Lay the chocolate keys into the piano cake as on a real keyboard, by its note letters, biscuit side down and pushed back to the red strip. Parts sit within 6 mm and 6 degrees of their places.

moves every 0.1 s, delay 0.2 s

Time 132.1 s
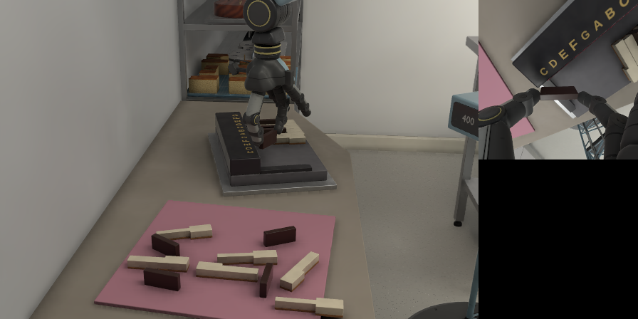C523 R516617584503600502572496570061t500458675i530625657m500542679r470626656e583467538

R513509556501538500500
R511513545501531499500
R507511530501521499500
R504508518501512500500
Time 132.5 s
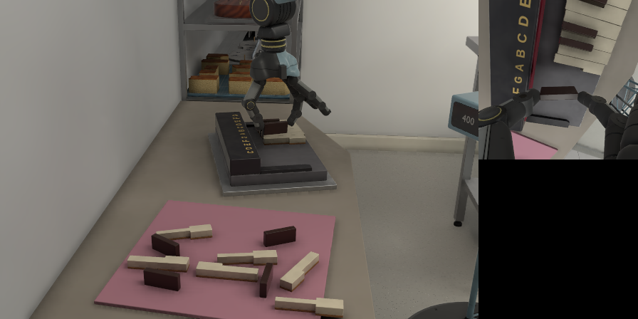C523 R521620607504600500598496520061t500458675i530625657m500542679r470626656e574473544

R502503508501506500500
R501501503
hold
hold
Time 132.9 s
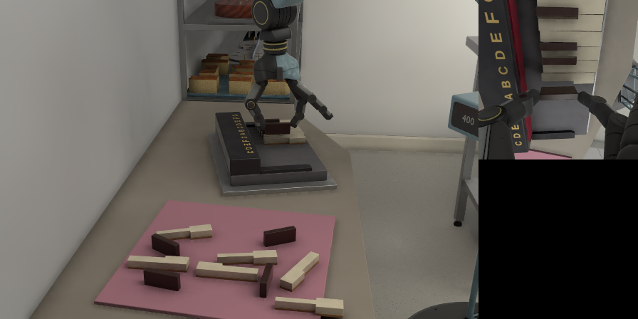C523 R522622612505600501600495508061t500458675i530625657m500542679r470626656e571475545

hold
hold
R500499499
hold
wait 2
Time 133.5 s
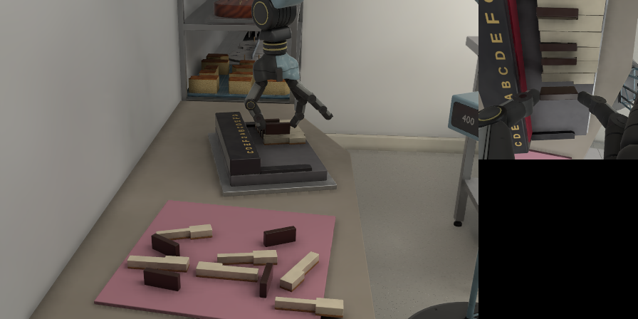C523 R522622612505600501600495509061t500458675i530625657m500542679r470626656e571475545

R499505499
R498510498500500499500
R498514498
R498515499500500499500
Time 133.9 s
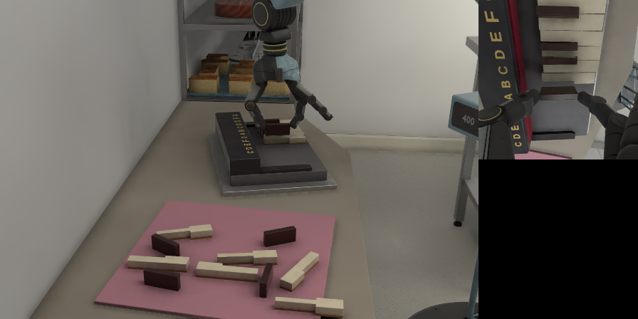C523 R522624612505600501599495509061t500458675i530625657m500542679r470626656e570476545

R500513500
R500510500
R501507499
R500503500
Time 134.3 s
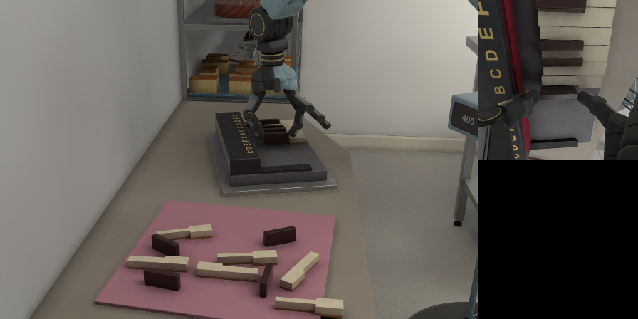C523 R521630611506600501599493509061t500458675i530625657m500542679r470626656e566480546

R500501500
hold
hold
Rt500490500m500506500
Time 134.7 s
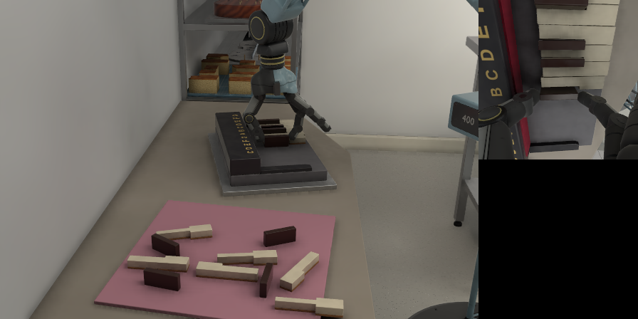C523 R521631611506600501599494509061t500458675i530625657m500542679r470626656e566480546

Rm500507500
Rt500489500m500507500
Rt500495500m500503500
Rt500500501
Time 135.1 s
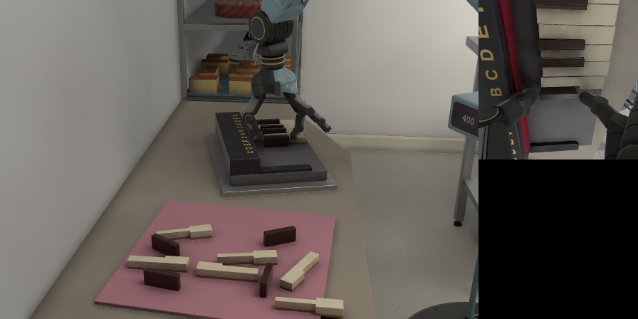C523 R521631611506600501599494509074t500450676i530625657m500548679r470626656e566480546

Rt500502501m500499500
Rt500504501
Rt500505500
Rt500501500
Rm500500499
Rt500498499
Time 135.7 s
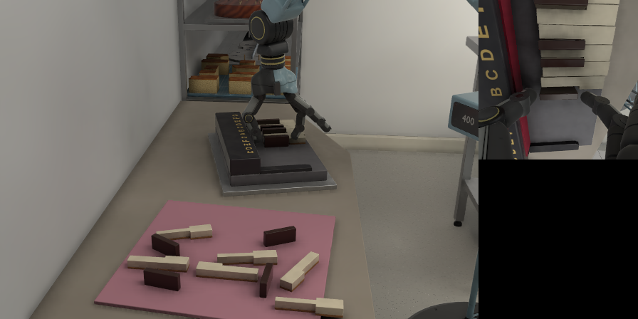C523 R521631611506600501599494509072t500453676i530625657m500548678r470626656e566480546

Rt500498500
R500499500t500497500i500500499r500499501
R500494500t500494500m500503500e505495503
R500487500t500491500i500501499m500507500e509492501
R500478499500498500500t500489500i500504496m500510500
R500474495500495500500t500488500m500511500
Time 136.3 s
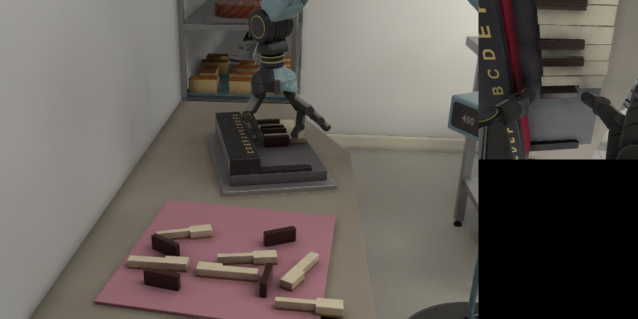C523 R521629611506600501599494509077t500449676i530621660m500549678r470625656e567479546

R500479487500487500500t500488500i500504496m500512500
R501489479500478500500t500488500i500502498m500512500
R500496469500467500500m500508500
R501499460500458500500
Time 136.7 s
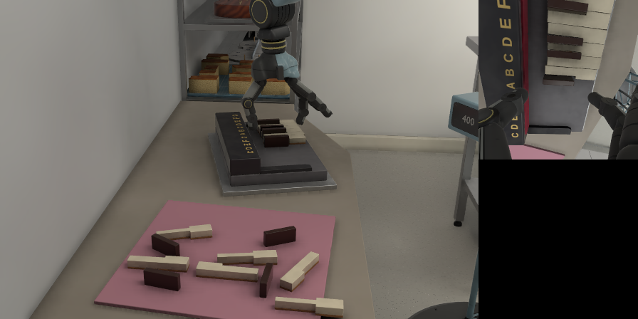C523 R521620606506600502596494527107t500434676i530622659m500565678r470625656e575472544

R501500455500453500500i500503497
R501500453500451500500
R501500453499450500500
R502500453499449499500i500503497
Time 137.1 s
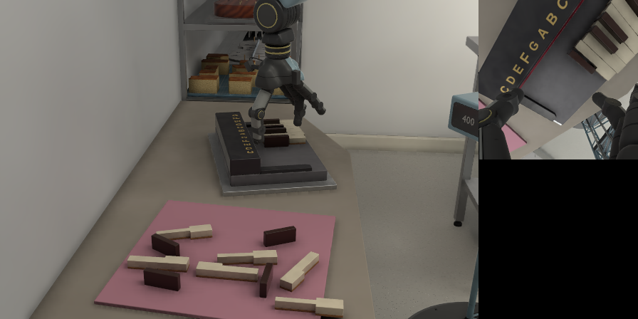C523 R522620589503600505559494580115t500430676i530621660m500569678r470625656e584466542

R502500453499450499500
R500499452499450500500
R501499453499450500500i500503497
R501499454499450500500
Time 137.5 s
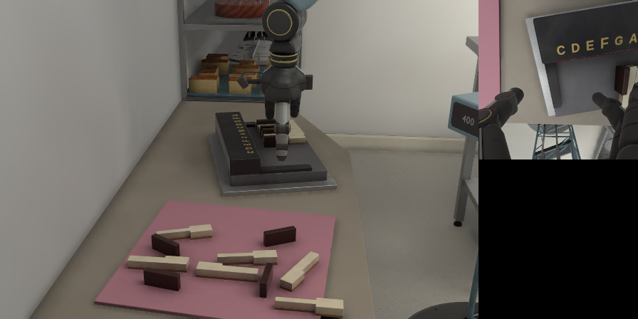C523 R522620569500600506489494599115t500430676i530620661m500569678r470625656e591461542

R501500453499450500500i500503497
R501500453499450500500i500503497
R502500453499450500500i500503497
R501500454499450500500i500503497
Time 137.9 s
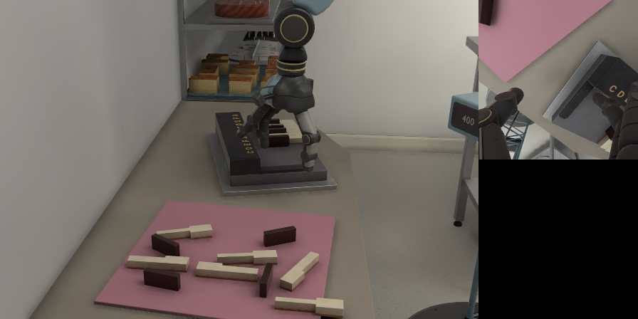C523 R523620549496600504424495565116t500430676i530618663m500569678r470625656e595459543

R501500454499450499500
R501500454499450499500i500505496
R501500453499450499500
R501500453499450500500
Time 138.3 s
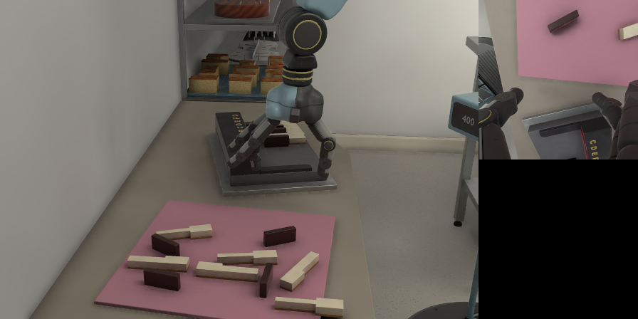C523 R523620529496600500400496497116t500430676i530616664m500569678r470625656e595459544

R500500453500450500500i500505496
R500500454500450500500i500505496
R500500454499450500500
R500500454499450499500
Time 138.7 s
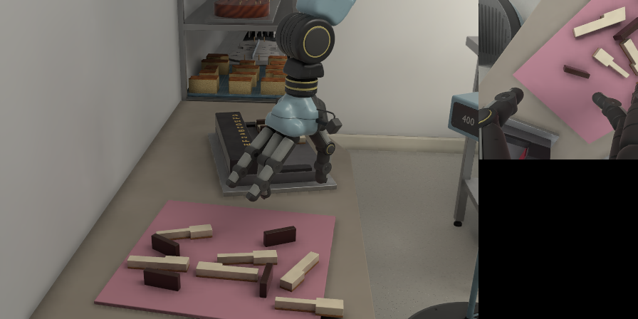C523 R524620510497600498429497430116t500430676i530623659m500569678r470625656e591461544

R501500453500450499500i500502498e480512503
R501500453500450500500
R501500453499450500500
R500500453499450500500
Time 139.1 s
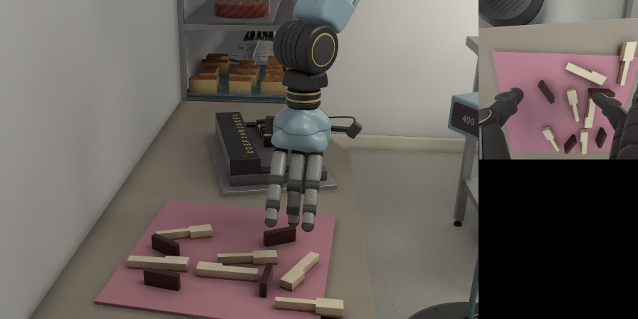C523 R524620490500600497495497400116t500430676i530623659m500569678r470625656e583466544

R500502453500449500500
R501505453500450501500
R502511454499451501500
R501517455499452500500
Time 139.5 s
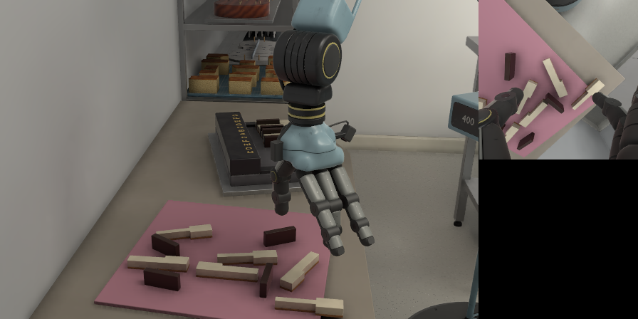C523 R525621470502600498564497423116t500430676i530623659m500569678r470625656e573474541

R500521461500458500500
R501522468500466501500
R502517478499476501500
R501510487499486501500
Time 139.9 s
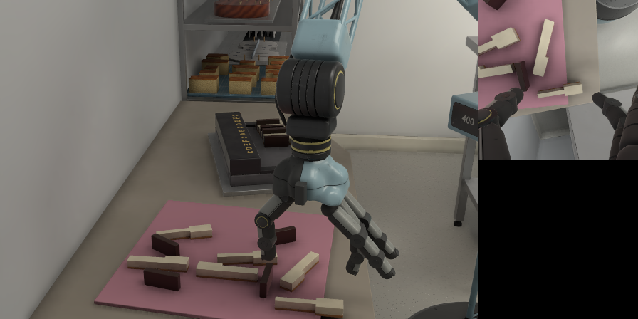C523 R525629454503600500597497475116t500430676i530623659m500569678r470625656e561487535

R500504494499494500500
hold
hold
hold
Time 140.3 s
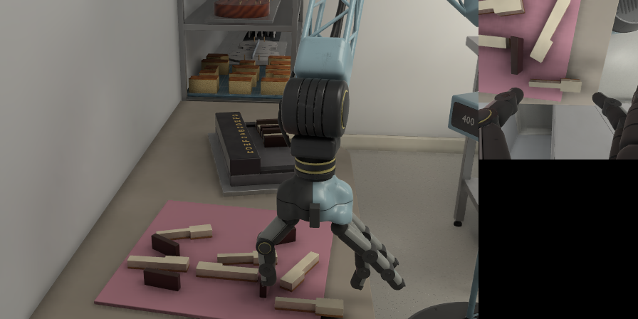C523 R525632450503600500599497489116t500430676i530623659m500569678r470625656e558491533

R498507501500500501500
R497515502
R497522502
R498522501
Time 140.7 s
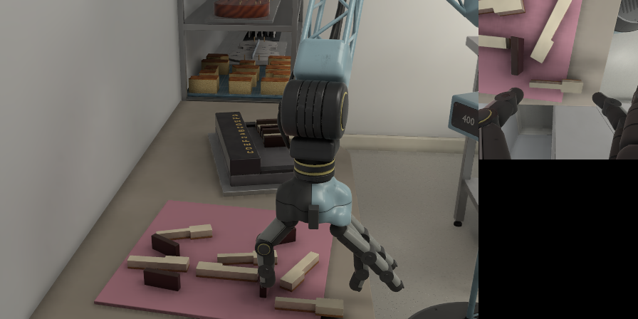C523 R525635450502600500599498489116t500430676i530623659m500569678r470625656e558492533

R499517501
R500511500
R500505500
hold
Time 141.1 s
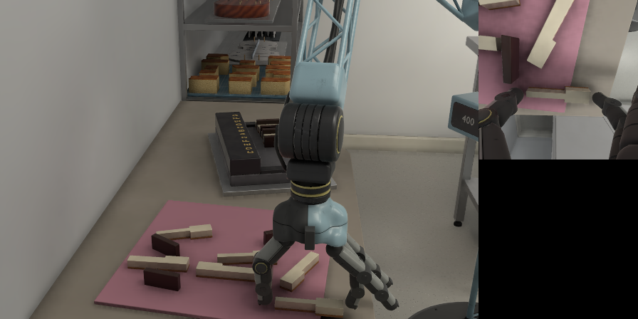C523 R524642451502600500599498489116t500430676i530623659m500569678r470625656e555496531

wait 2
Rt500504500m500493501r500501499
hold
Rt500504500m500493501
Rt500504500m500493501
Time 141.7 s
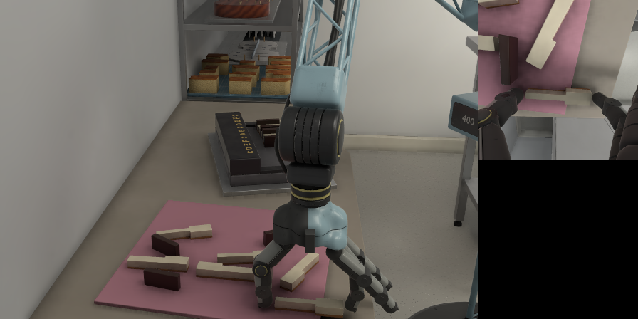C523 R524642451502600500599498489114t500430676i530623659m500568678r470625656e555496530

Rt500505500m500493500
Rt500506500
Rt500507500
Rt500508501
Rt500509501
Rt500510501m500493501
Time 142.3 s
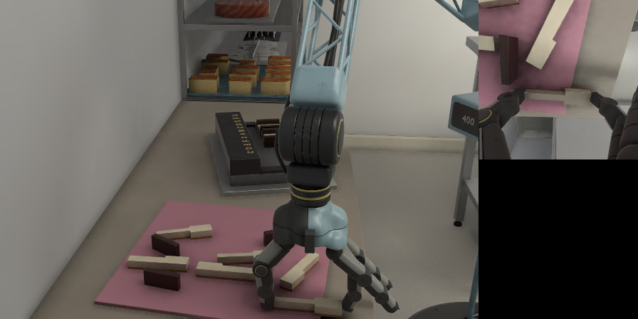C523 R524642451502600500599498489106t500434676i530623659m500563679r470626656e555496530

hold
hold
R501493500
R500484501500501500500
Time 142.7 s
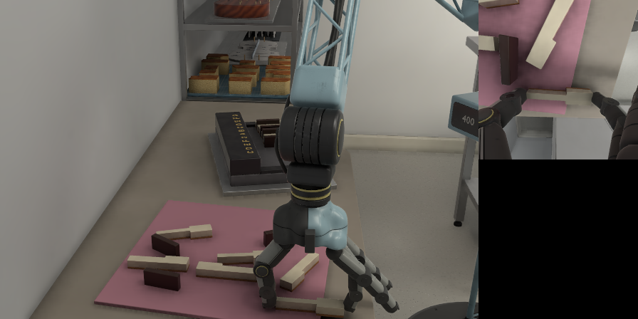C523 R524642451502600500599498489105t500437677i530623659m500565679r470626656e555496530

R500469503500503500500
R500459506500506500500
R501457514500515500500e520472518
R501463524500526499500
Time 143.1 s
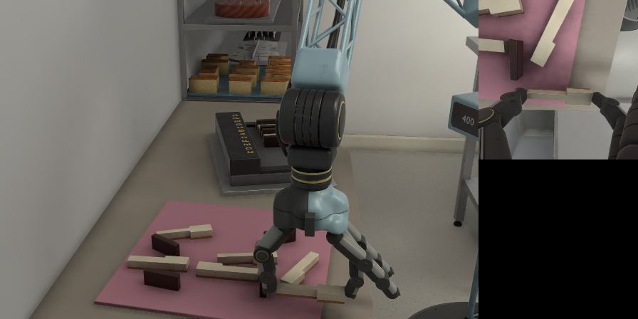C523 R524634451502600500599498486105t500437677i530623659m500566679r470626656e557492532

R501476534500537499500
R501488541500545499500
R502497547501550499500
R501499549501552499500
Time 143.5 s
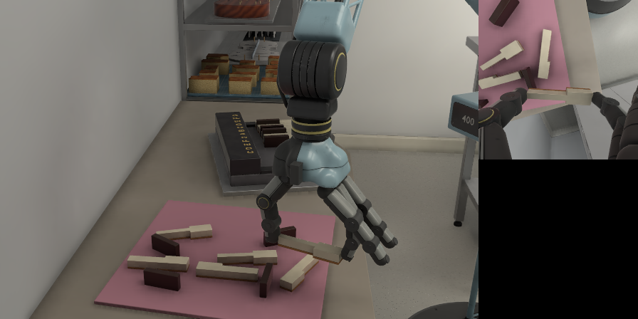C523 R524620462502600498584498446105t500437677i530623659m500566679r470626656e567479540

R501500549501552499500
R502500548500552499500
R502500549500552500500
R502499549501552500500
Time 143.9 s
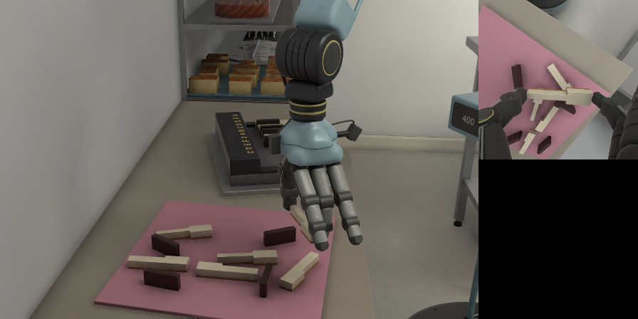C523 R525620485501600497514497401105t500437677i530623659m500566679r470626656e581468543

R502499548501552499500
R501500548501552499500
R502500548501553500500
R502500548501553500500
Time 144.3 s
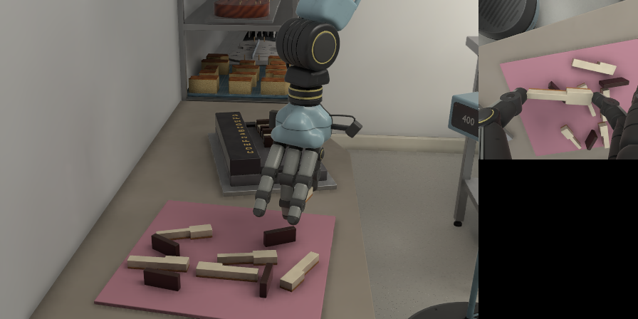C523 R525620503499600498449498414105t500437677i530623659m500566679r470626656e588463544

R502500548501552500500
R501500548500552500500
R501499548500552500500
R502500549501552500500
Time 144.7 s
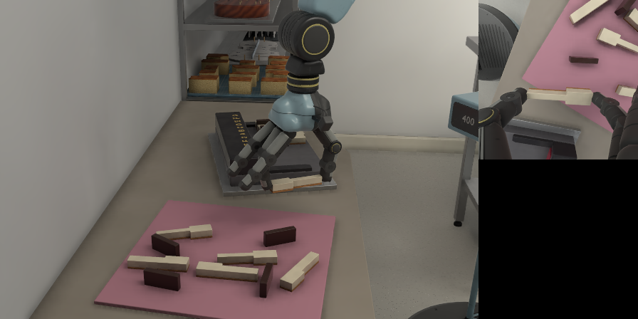C523 R526620523498600499403498475105t500437677i530623659m500566679r470626656e594459544

R502500548501552500500
R502500547501552500500
R501500549501552500500
R501500549501552500500e497501502
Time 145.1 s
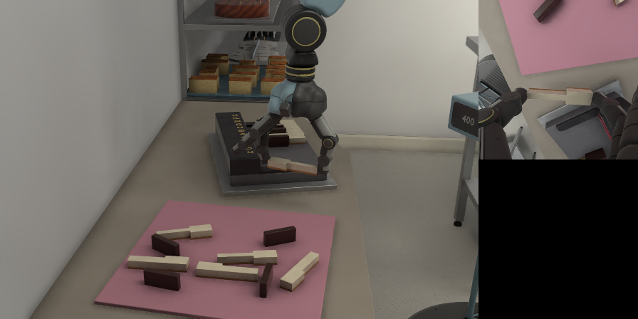C523 R527620543498600500414498550105t500437677i530623659m500566679r470626656e596458545

R502500548501552500500
R502500548501552500500
R501500548501552500500
R501500548501553500500
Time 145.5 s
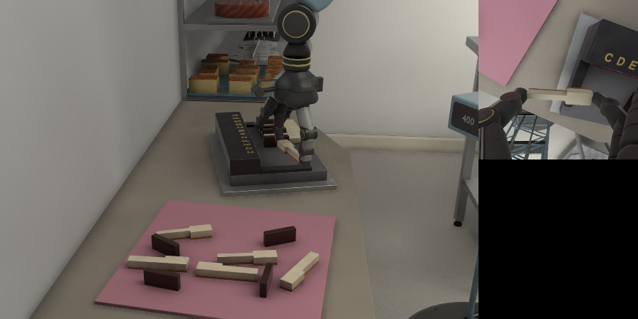C523 R527620566499600502483498598105t500437677i530623659m500566679r470626656e594459546

R502500549501553500500
R502500548501552500500
R501501548501551500500
R501502547501550500500
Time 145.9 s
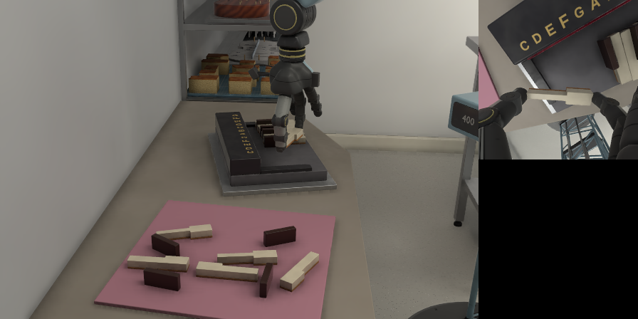C523 R528620587501600502557498582105t500437677i530623659m500566679r470626656e589462545

R501505541500545500500
R502508534500537500500
R501508524501525500500
R501506514501515500500
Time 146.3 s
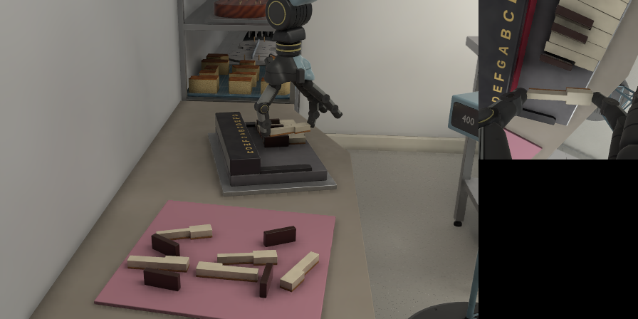C523 R528622604503600500595498530105t500437677i530623659m500566679r470626656e580468546

R500503505501506500500
R500500502501502500500
hold
hold
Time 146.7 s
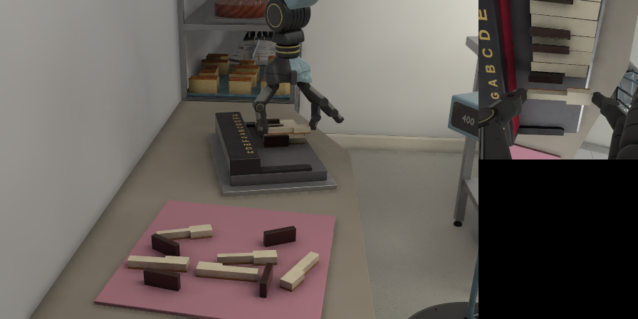C523 R528624608503600501599497516105t500437677i530623659m500566679r470626656e577470547

R500505499499499500500
R500511498
R500516500
R500518502
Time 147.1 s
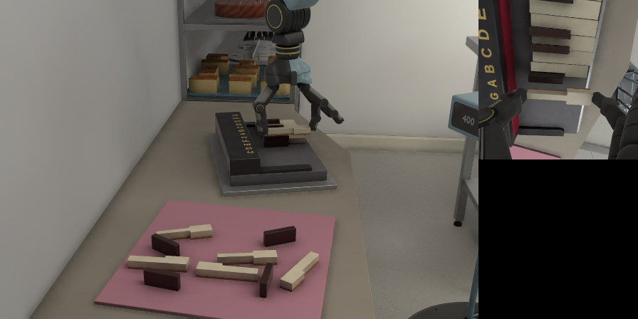C523 R528625608503600500599497516105t500437677i530623659m500566679r470626656e576471547

R499517504
R499514504
R500509504
R500504505
